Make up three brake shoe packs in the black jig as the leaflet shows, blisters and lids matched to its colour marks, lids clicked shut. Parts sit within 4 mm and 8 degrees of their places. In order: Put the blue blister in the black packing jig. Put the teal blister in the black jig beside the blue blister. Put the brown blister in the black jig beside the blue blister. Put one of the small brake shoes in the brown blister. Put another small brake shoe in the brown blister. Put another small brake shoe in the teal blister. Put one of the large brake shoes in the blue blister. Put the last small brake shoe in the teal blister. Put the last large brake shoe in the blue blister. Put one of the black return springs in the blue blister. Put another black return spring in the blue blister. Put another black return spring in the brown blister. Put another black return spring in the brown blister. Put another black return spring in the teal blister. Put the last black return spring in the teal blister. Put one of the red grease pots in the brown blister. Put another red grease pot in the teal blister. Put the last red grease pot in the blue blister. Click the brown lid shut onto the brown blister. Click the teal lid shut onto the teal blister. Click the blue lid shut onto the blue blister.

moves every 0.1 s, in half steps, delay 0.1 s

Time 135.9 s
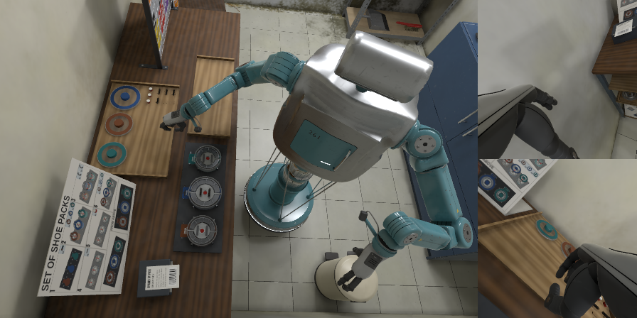C565 R454773410492600500400492502005t517533606i518562608m507544574e534736459 L607726264500600500553500585096t515512623i521394624m504394625e687709288

R449512609
R449516609500500503500
R449520609500500503500
R450524608e487466526
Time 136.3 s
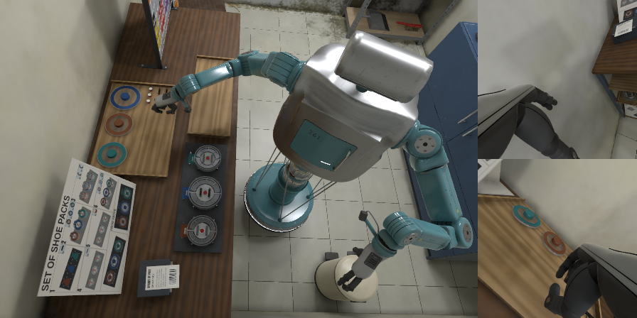C565 R442775433491600500400491501005t517533606i518562608m507544574e536729467 L607726264500600500553500585096t515512623i521394624m504394625e687709288

R452526604500500503500e481466521
R456526596e474470513
R467518572501500502500
R479510545
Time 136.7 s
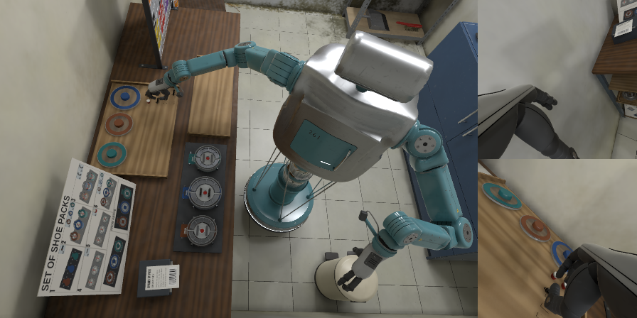C565 R431781456490599500401490500005t517533606i518562608m507544574e530720472 L607726264500600500553500585096t515512623i521394624m504394625e687709288

R489506521501500502500
hold
R500500500
hold
hold
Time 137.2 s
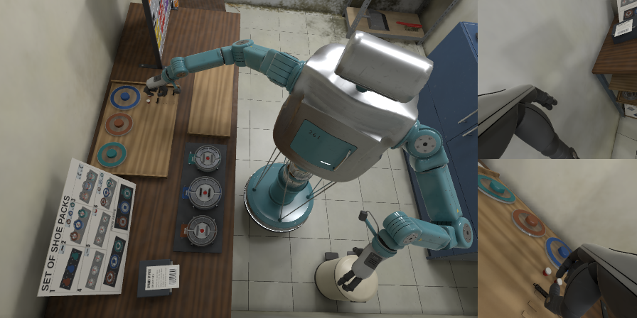C565 R430782458489599500401489500005t517533606i518562608m507544574e529720472 L607726264500600500553500585096t515512623i521394624m504394625e687709288

hold
R502500499
hold
R502500499
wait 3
R499514498500502500500
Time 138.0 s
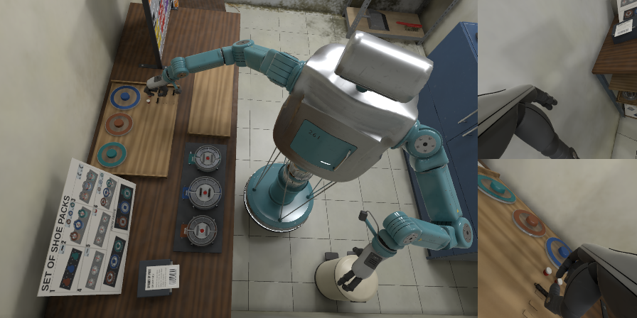C565 R430782458489599500401489500005t517533606i518562608m507544574e529720472 L607726264500600500553500585096t515512623i521394624m504394625e687709288

R500528497
R502540496500504500500
R502542499500504500500
R502534499
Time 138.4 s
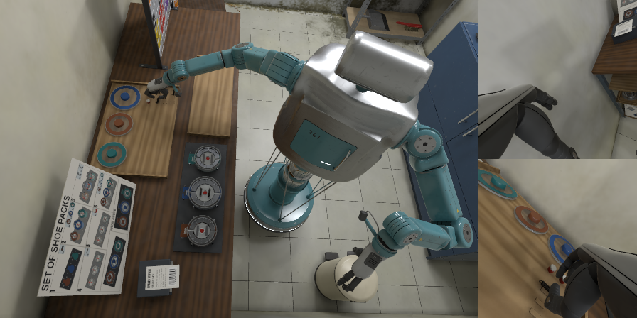C565 R430787458489599500401489502005t517533606i518562608m507544574e529723470 L607726264500600500553500585096t515512623i521394624m504394625e687709288

R502522499
R500512500
hold
Rt500499501
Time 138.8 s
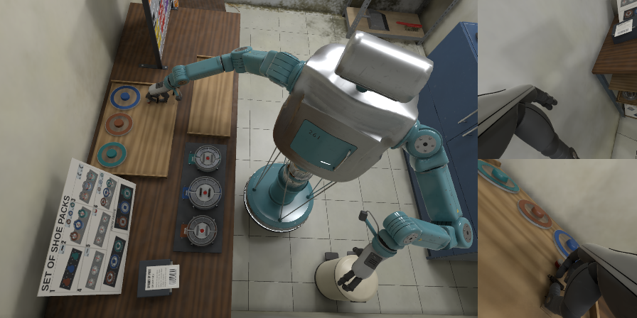C565 R430792458489599500401489503005t517533605i518562608m507544574e528725468 L608726264500600500553500585096t515512623i521394624m504394625e687709288

Rt500502501i500497500
Rt500504501i500495500
hold
Ri500495500
Ri501495500
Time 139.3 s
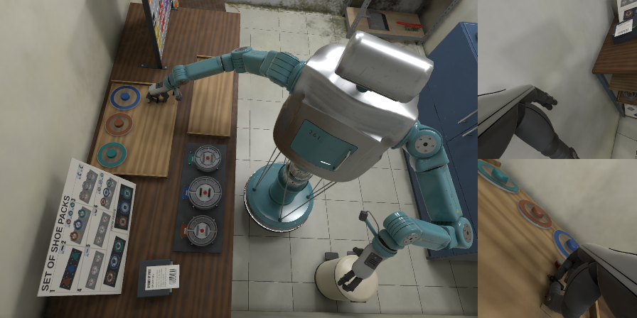C565 R430792458489599500401489503001t517535606i518558608m507544574e528725468 L608726264500600500553500585096t515512623i521394624m504394625e687709288

Ri500497500
Rt500502500i500500499
Rt500500499i500498498
Rt501502498i501495497m500500498
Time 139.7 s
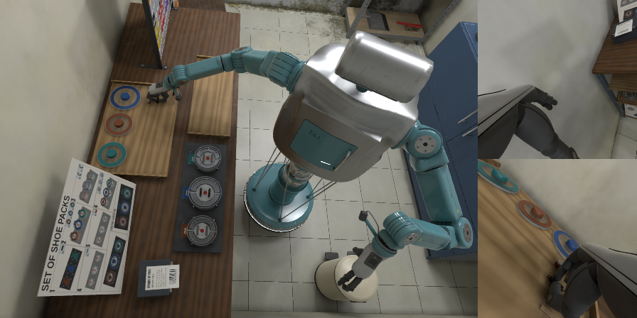C565 R430792458489599500401489503000t517537606i518556608m507544574e528725468 L608726264500600500553500585096t515512623i521394624m504394625e687709288

Rt501503498i501493497m500500497
hold
Rm500500497
R503504500t501505498m500500497
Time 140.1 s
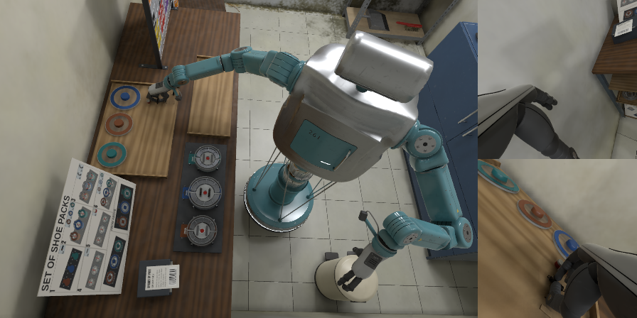C565 R430792458489599500401489502000t517536605i519555608m507544571e528725468 L607726264500600500553500585096t515512623i521394624m504394625e687709288

Rm500500497
hold
R503502500m500500497
R503496500
R503482500
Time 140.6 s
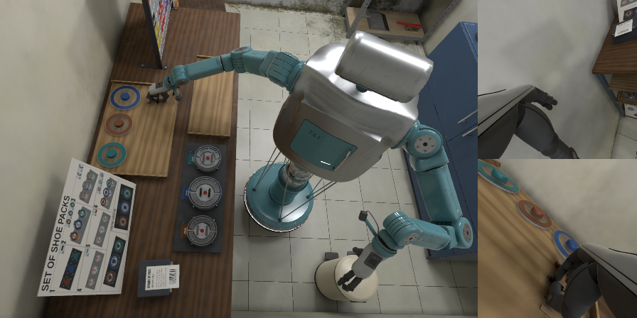C565 R430792458489599500401489502000t518536605i519556608m507544567e528725468 L607726264500600500553500585096t515512623i521394624m504394625e687709288

R503456500m500500497
R502434493
R513434462
R528446426500500497500m500501499
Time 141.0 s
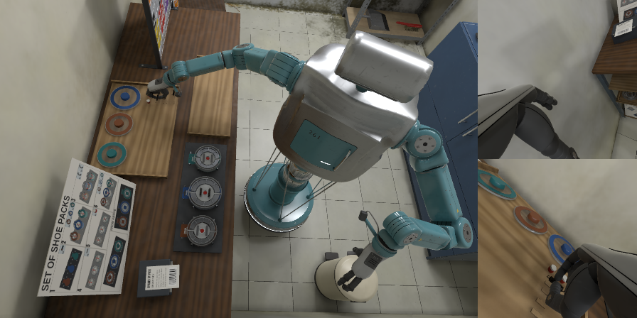C565 R431781456489599500401489503000t518536606i519555608m507544564e531722471 L607726264500600500553500585096t515512623i521394624m504394625e687709288

R538466403499500496500
R542482392499500496500
R541490388499500496500e498526478
R541492388501500494500e490524475
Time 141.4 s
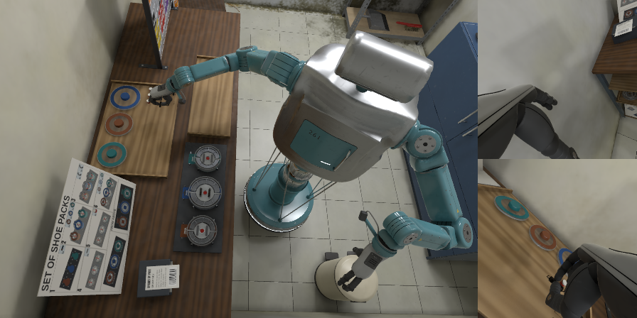C565 R439775438491600500400491503000t518536606i519555608m507545563e533726469 L607726264500600500553500585096t515512623i521394624m504394625e687709288

R544492388501500494500e485526468
R544494388499500496500e480526462
R543494390499500496500
R543494390499500496500
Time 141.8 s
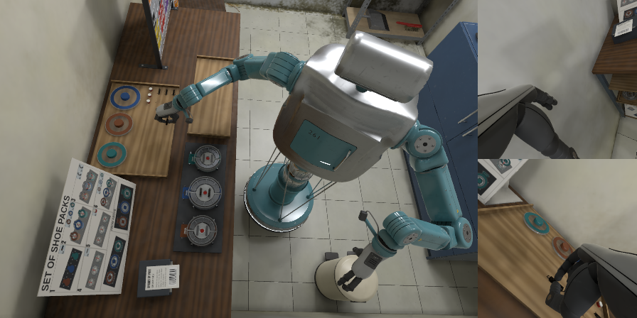C565 R449773414494600501400494503000t518536606i519555608m507545563e531732462 L607726264500600500553500585096t515512623i521394624m504394625e687709288

R543496387499500496500
R543498387499498493500
R544500388
R543500390499500496500
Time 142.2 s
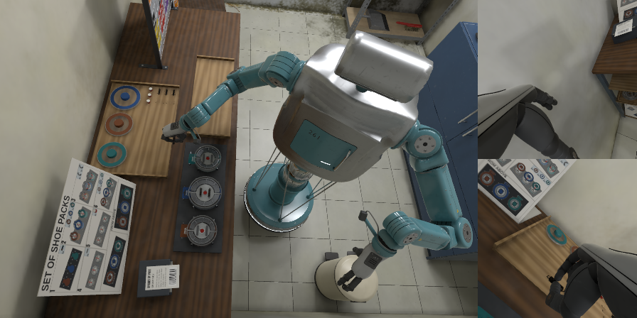C565 R458772390497600500400497503000t518536606i519555608m507545563e525738449 L607726264500600500553500585096t515512623i521394624m504394625e687709288

R544500388499500496500
R544502388499500496500e484520408
R544504388498500494500
R543504390
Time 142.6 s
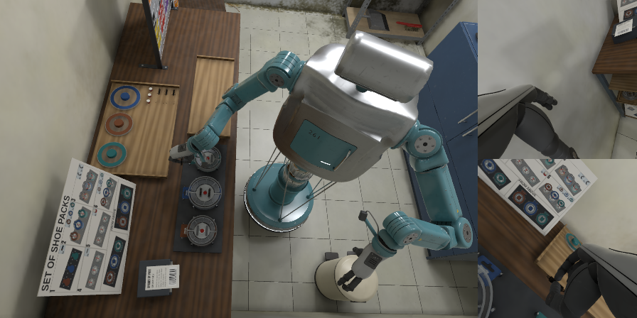C565 R468773366500600500400500503000t518536606i519555608m507545563e521744431 L607726264500600500553500585096t515512623i521394624m504394625e687709288

R544504388499498496500
R544506388501498494500
R543508390499500496500
R544510391499500496500
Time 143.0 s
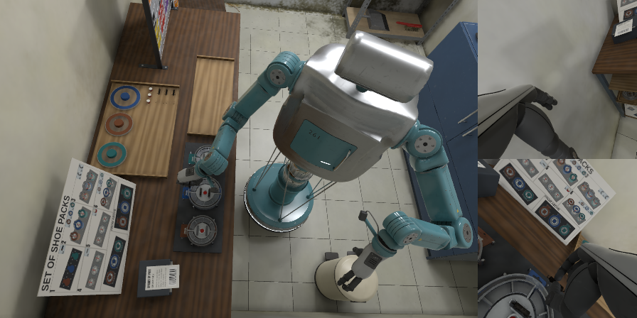C565 R478774342504600500400504503000t518536606i519555608m507545563e522746409 L607726264500600500553500585096t515512623i521394624m504394625e687709288

R546510390499500496500
R546510390499500496500
R541510394
R538510403498498497500
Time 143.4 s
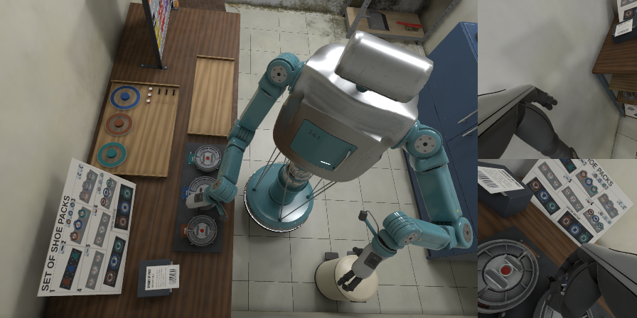C565 R489776316507600501400507503000t518536606i519555608m507545563e529742382 L607726264500600500553500585096t515512623i521394624m504394625e687709288

R530508428
R518504455499500498500
R507502479
hold
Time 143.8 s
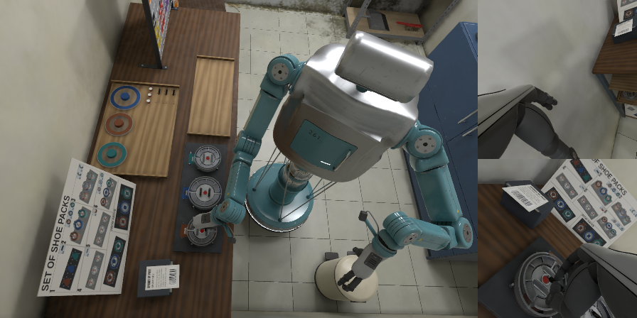C565 R495778303509600500400509503000t518536606i519555608m507545563e532737373 L607726264500600500553500585096t515512623i521394624m504394625e687709288

hold
hold
hold
hold
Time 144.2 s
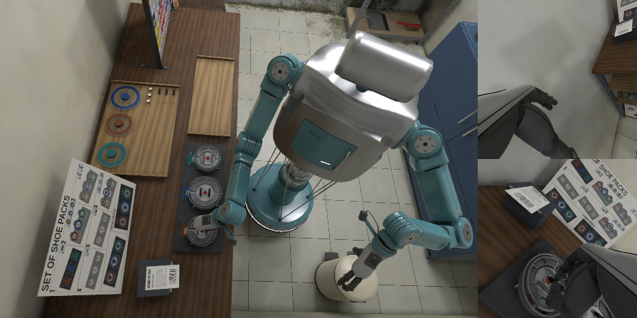C565 R495778302509600500400509503000t518536606i519555608m507545563e532737372 L607726264500600500553500585096t515512623i521394624m504394625e687709288

Re492500503
R498500501
hold
hold
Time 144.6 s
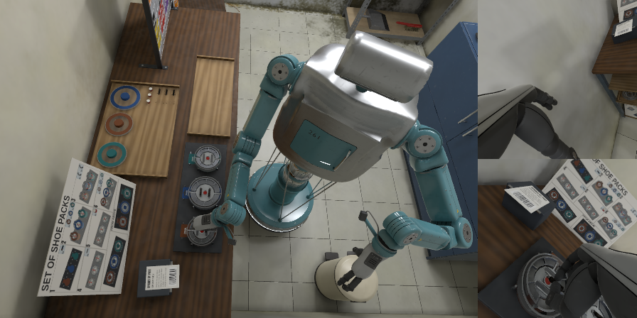C565 R495778302509600500400509503000t518536606i519555608m507545563e531737373 L607726264500600500553500585096t515512623i521394624m504394625e687709288

R502514499
R502528499
R501532502
R501528502
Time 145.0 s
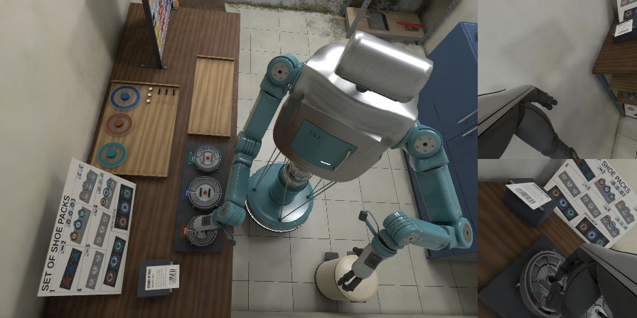C565 R495781302509600500400509503000t518536606i519555608m507545563e531737373 L607726264500600500553500585096t515512623i521394624m504394625e687709288

R502524499
R502518499
R500510500
hold
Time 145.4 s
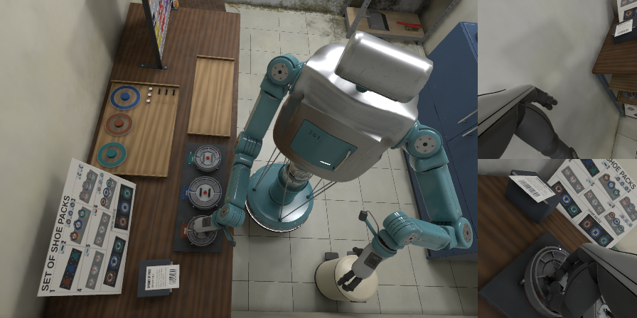C565 R495786302509600500400509503000t518535606i519555608m507545563e532738373 L607726264500600500553500585096t515512623i521394624m504394625e687709288

hold
Rt500503499i501497499
Rt500501500i500499500
Rt500499500i500501500
Rt500498500i499502500
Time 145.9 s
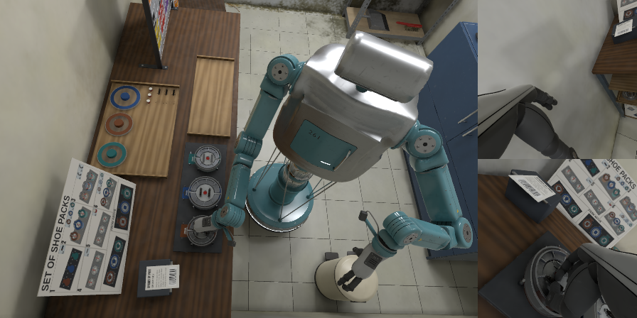C565 R495786302509600500400509503000t518535606i519555608m507545563e532738373 L607726264500600500553500585096t515512623i521394624m504394625e687709288

Rt500497500i499503500
Rt500496500i499504500
Rt500499500i499504500
Ri499504500
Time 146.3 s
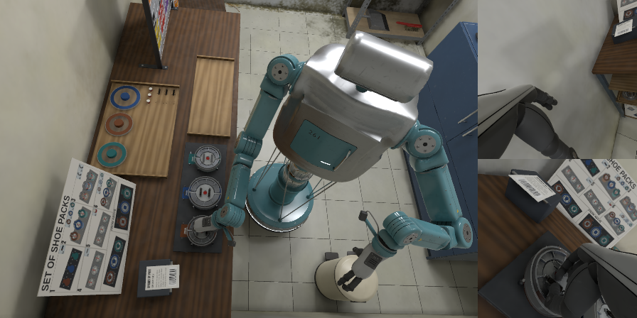C565 R495786302509600500400509503004t518532606i518558608m507545563e532738373 L607726264500600500553500585096t515512623i521394624m504394625e687709288

R500492500
R500476500
R491460515i500502500m500499504
R477450541i500501500m500498507
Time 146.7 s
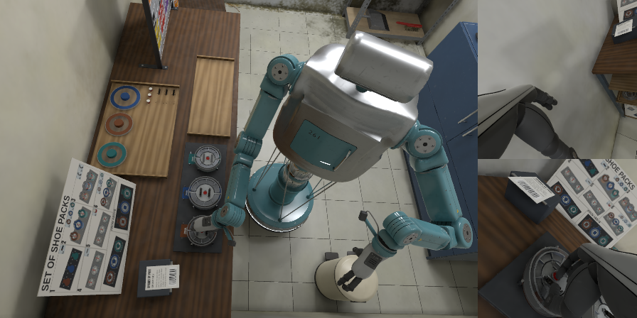C565 R495784302509600500400509503005t518533606i518561608m507545563e532738373 L607726264500600500553500585096t515512623i521394624m504394625e687709288

R461458569500500503500m500498508
R450476591501498504500m499500506
R444488603m499501505e464524590
R444492606502498503500e465516594
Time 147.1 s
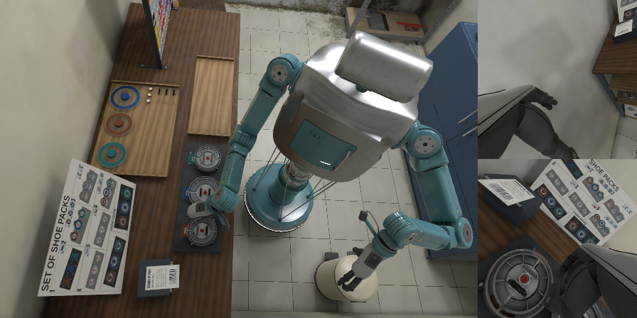C565 R487776315507600499400507502005t518533606i518562608m507543571e527742385 L607726264500600500553500585096t515512623i521394624m504394625e687709288

R444494606501498504500e472510594
R445494605e478506594
R449494607501500504500e480502595
R450494608
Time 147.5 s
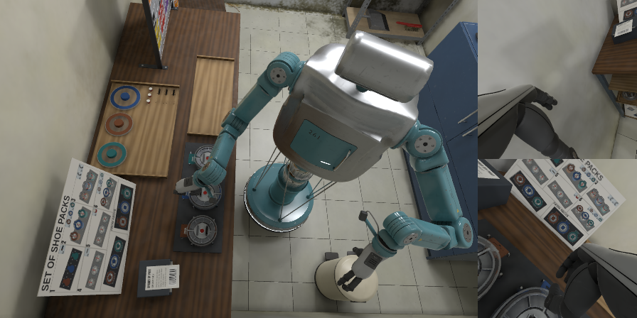C565 R475774338504600500400504501005t518533606i518562608m506544574e520745405 L607726264500600500553500585096t515512623i521394624m504394625e687709288

R453496608501498504500
R457496610
R460496613501500504500
R463498614501500504500
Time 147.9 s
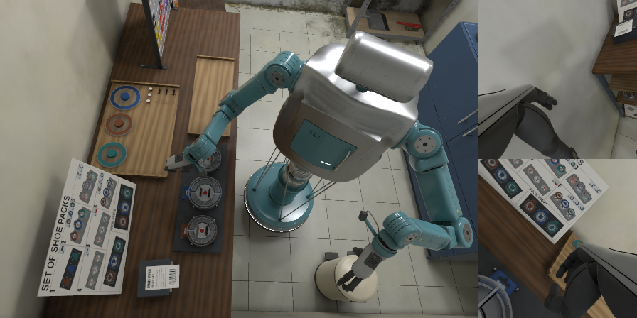C565 R464773362501600500400501500005t518533606i518562608m506544574e518743427 L607726264500600500553500585096t515512623i521394624m504394625e687709288

R465500614501498504500
R469500616
R472500616501500504500
R475502617501498504500e536466581
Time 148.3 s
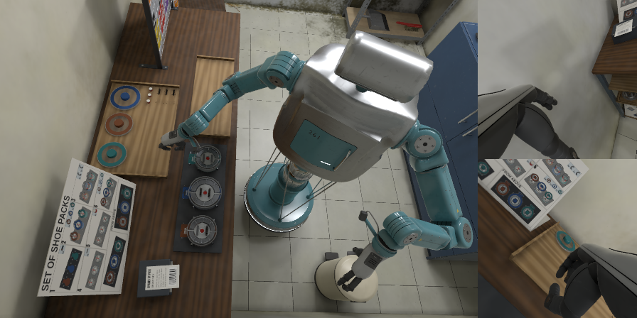C565 R456772386499600500400499499005t518533606i518562608m506544574e522738447 L607726264500600500553500585096t515512623i521394624m504394625e687709288

R478504617501498504500e541466575
R481506617e545468564
R485510619501500504500e549470556
R488512620
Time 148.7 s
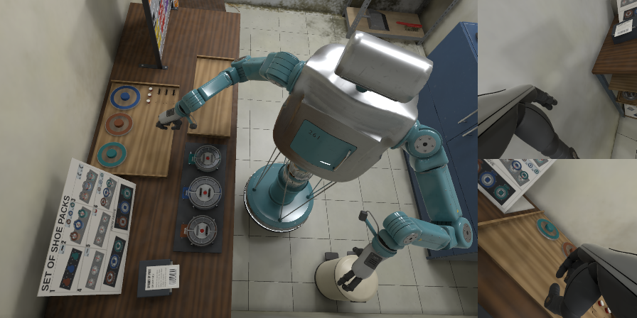C565 R451773415496600500400496498005t518533606i518562608m506544574e533729466 L607726264500600500553500585096t515512623i521394624m504394625e687709288

R492514619501500504500
R493516617499498506500
R496520618
R498520619501500504500
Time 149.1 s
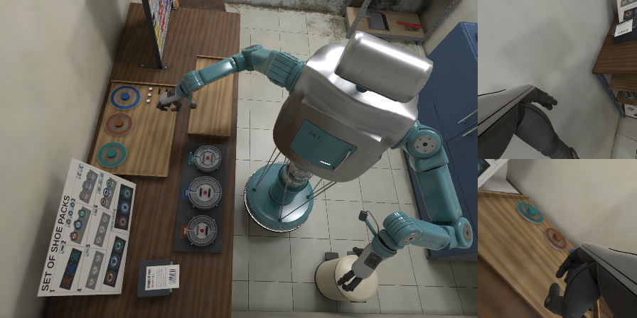C565 R448776440492600499400492496005t518533606i518562608m506544574e542722475 L607726264500600500553500585096t515512623i521394624m504394625e687709288

R498520616501500504500e523472523
R499518611501498504500e520490509
R498516591e513502500
R498512562500500503500
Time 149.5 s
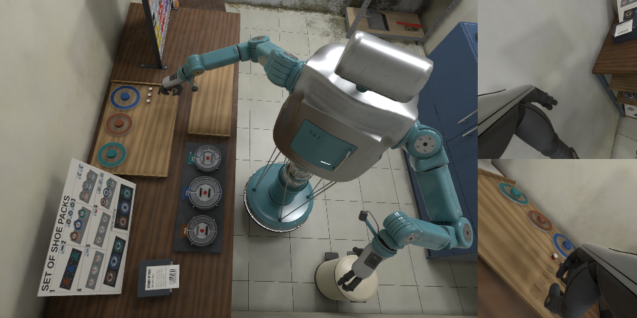C565 R448780462490599499401490495005t518533606i518562608m506544574e546719478 L607726264500600500553500585096t515512623i521394624m504394625e687709288

R499506534
R501502514
hold
R500500500
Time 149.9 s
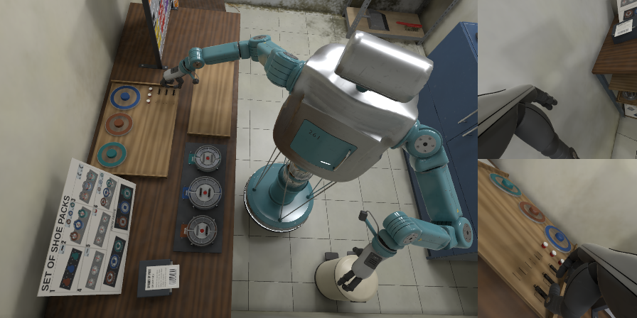C565 R447782471489599499401489495005t518533606i518562608m506544574e546718478 L607726264500600500553500585096t515512623i521394624m504394625e687709288

hold
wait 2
R500500497
hold
hold
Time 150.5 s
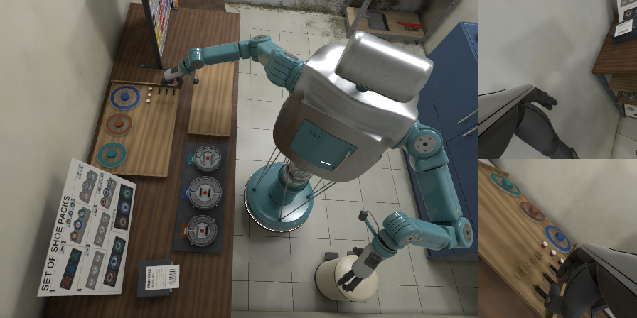C565 R447782471489599499401489495005t518533606i518562608m506544574e546718478 L607726264500600500553500585096t515512623i521394624m504394625e687709288

hold
R503514500500504500500
R504528499500510500500
R504538499500512500500
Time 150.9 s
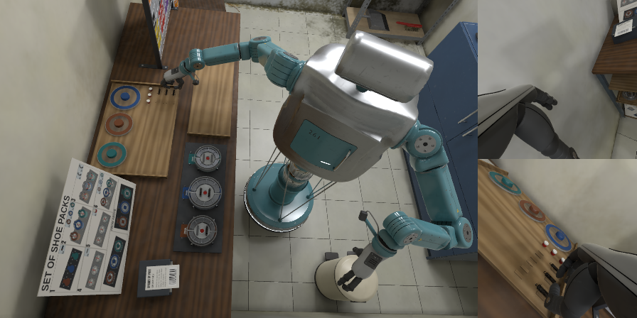C565 R448784471489599500401489498005t518533606i518562608m506544574e546719478 L607726264500600500553500585096t515512623i521394624m504394625e687709288

R504542499500510500500
R503536498
R502522499
R500510500
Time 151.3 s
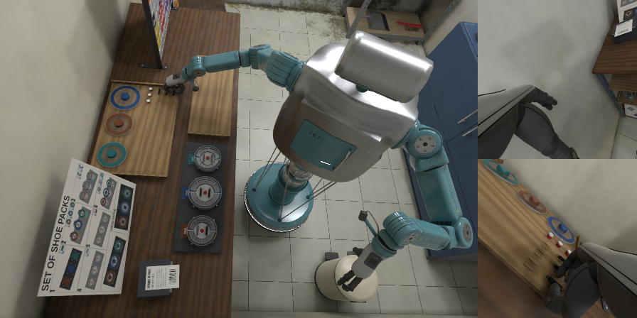C565 R448791471489599500401489503005t518533606i518562608m506544574e547725474 L607726264500600500553500585096t515512623i521394624m504394625e687709288

hold
Rt500499501
Rt500502501i500497500
Rt500504501i500495500
hold
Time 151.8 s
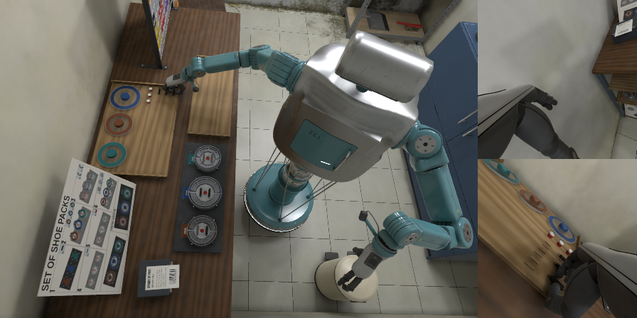C565 R448792471489599500401489503004t518534605i518561608m506544574e547725473 L608726264500600500553500585096t515512623i521394624m504394625e687709288

Ri501495500
Ri501495500
R498504501i501495500
Rt500502500i500500499
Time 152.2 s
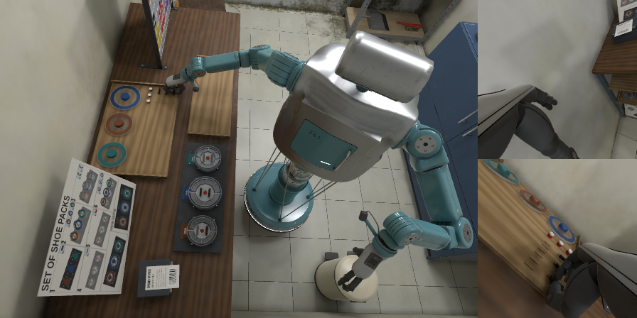C565 R448792471489599500401489503000t518536606i519556609m506544574e547725473 L608726264500600500553500585096t515512623i521394624m504394625e687709288

Rt500499499i500498498
Rt500502498i500496497m500500498
Rt501503498i501493497m500500497
Rm500500497
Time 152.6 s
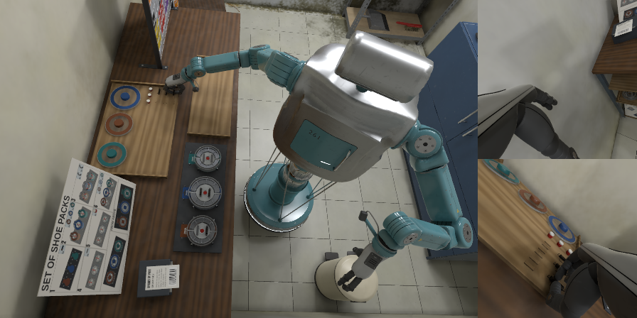C565 R448792471489599500401489503000t518536605i519556608m506544573e547725473 L607726264500600500553500585096t515512623i521394624m504394625e687709288

Rm500500497
Rt500505498m500500497
Rm500500497
hold
R503502500m500500497
R503494500
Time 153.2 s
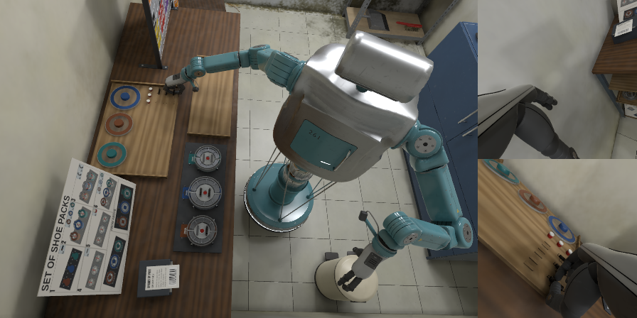C565 R448792471489599500401489503000t518536605i519555608m506544568e546725473 L607726264500600500553500585096t515512623i521394624m504394625e687709288

R503482500
R502454499m500500497
R501432492
R508434455
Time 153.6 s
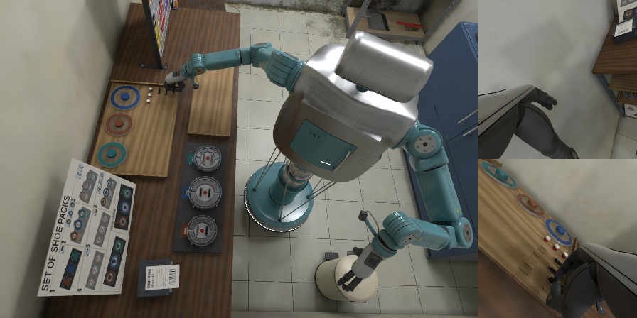C565 R449785471489599500401489503000t517536606i519555608m506544565e548724475 L607726264500600500553500585096t515512623i521394624m504394625e687709288

R517448418t501505498i501495497m500501499
R521466394
R522482383500500497500
R524492379
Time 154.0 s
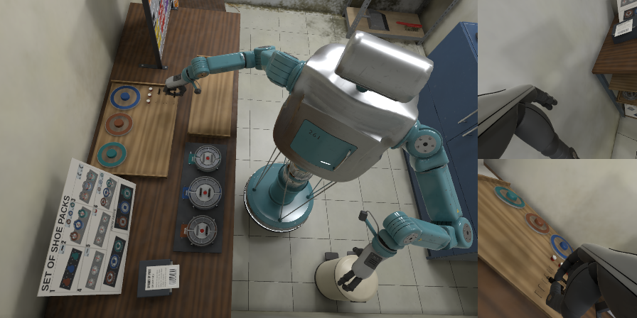C565 R453775449489599501401489503000t517536606i519555608m506545563e552728472 L607726264500600500553500585096t515512623i521394624m504394625e687709288

R524492382
R525494380
R524494379499500498500
R524494379
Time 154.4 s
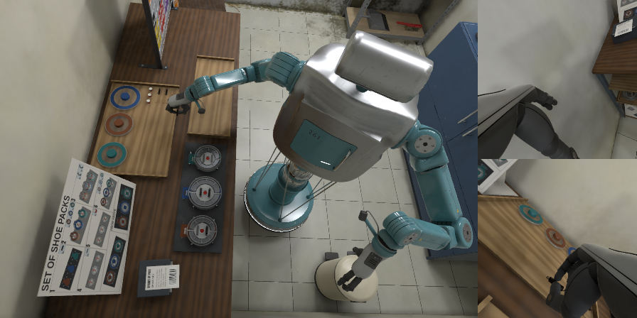C565 R458774427490599501401490504000t517536606i519555608m506545563e551736464 L607726264500600500553500585096t515512623i521394624m504394625e687709288

R525496380500498497500e468534446
R525496380
R524496382t501506497i501494497
R525498380499500498500
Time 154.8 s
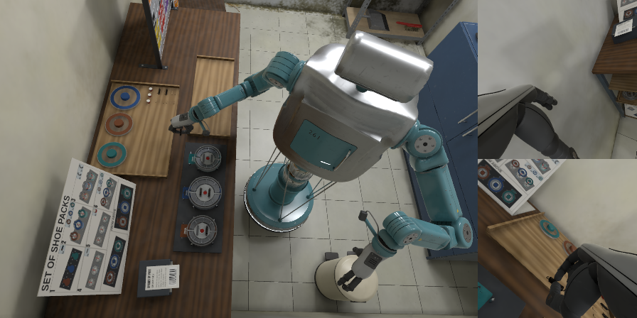C565 R464772401491600501400491503000t517536606i519555608m506545563e545744452 L607726264500600500553500585096t515512623i521394624m504394625e687709288

R525500380498500497500
R525502380
R525502380500500497500
R524502379e477512406
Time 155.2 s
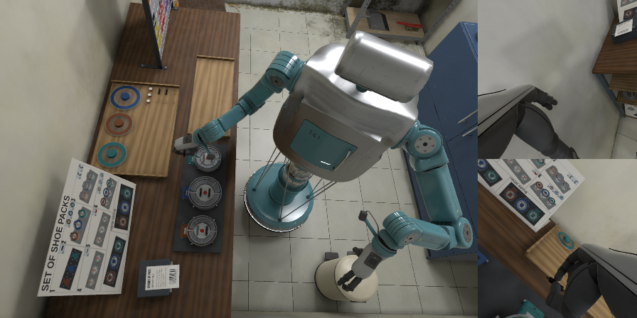C565 R470773375492600500400492504000t517536606i519555608m506545563e539750433 L607726264500600500553500585096t515512623i521394624m504394625e687709288

R524504379499498498500
R525506380499498498500e482498410
R525506380e474490416
R525508380499500498500e464482419
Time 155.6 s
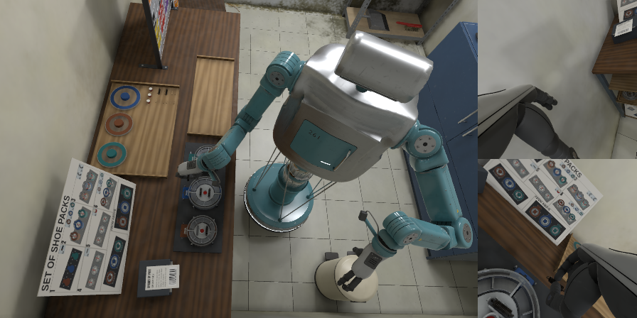C565 R476774346493600500400493503000t517536606i519555608m506545563e534751408 L607726264500600500553500585096t515512623i521394624m504394625e687709288

R525510380e461474419
R525510383e473468414
R525510383499498498500e494466405
R525510386e507466403
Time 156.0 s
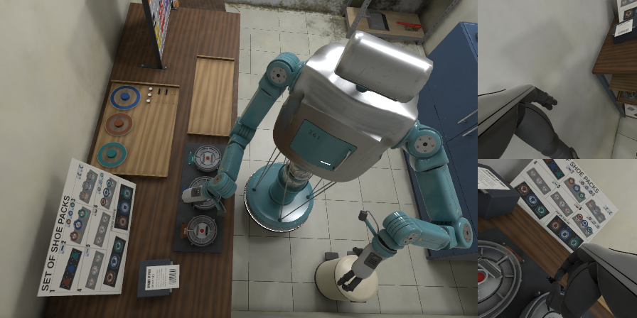C565 R481776324494600501400494503000t517536606i519555608m506545563e529746394 L607726264500600500553500585096t515512623i521394624m504394625e687709288

R524510395
R516508421499500498500
R511504450
R505502478
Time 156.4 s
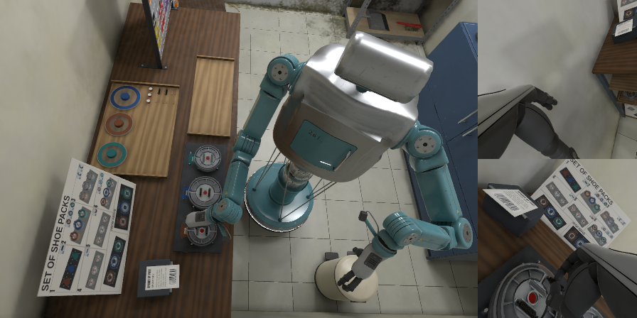C565 R485777304495600501400495503000t517536606i519555608m506545563e531738375 L607726264500600500553500585096t515512623i521394624m504394625e687709288

hold
hold
hold
hold
R500514500
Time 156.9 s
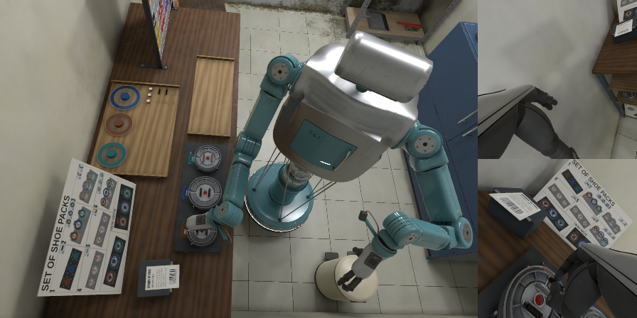C565 R486778302495600500400495503000t517536606i519555608m506545563e531737373 L607726264500600500553500585096t515512623i521394624m504394625e687709288

R500528500
R500532500
R500528500
R500524500
